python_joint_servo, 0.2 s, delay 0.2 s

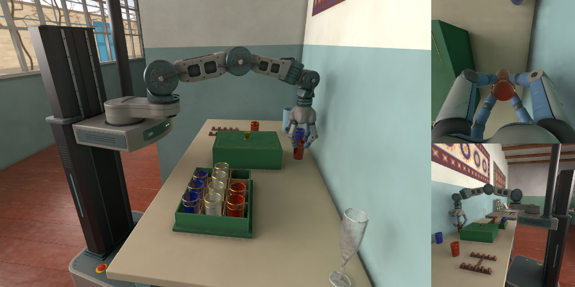R joints -8 -25 73 39 0 67 64, 683 310 85, 0 0 -100, 85 -53 0, 40, tips 0 -28 157, 29 0 157, 0 30 157, -30 0 157. Torso joints 566. Base. Camera 708 -690 481, -35 85 -39, 93 37 -2
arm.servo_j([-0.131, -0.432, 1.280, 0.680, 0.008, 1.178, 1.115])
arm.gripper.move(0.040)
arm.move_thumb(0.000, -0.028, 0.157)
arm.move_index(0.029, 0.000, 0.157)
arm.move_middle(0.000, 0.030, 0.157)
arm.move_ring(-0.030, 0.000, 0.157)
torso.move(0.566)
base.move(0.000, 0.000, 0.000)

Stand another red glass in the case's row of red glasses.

arm.servo_j([0.026, -0.588, 1.017, 0.917, 0.000, 1.210, 1.122])
arm.gripper.move(0.025)
arm.move_thumb(0.000, -0.019, 0.153)
arm.move_index(0.015, 0.000, 0.151)
arm.move_middle(0.000, 0.016, 0.151)
arm.move_ring(-0.015, 0.000, 0.151)
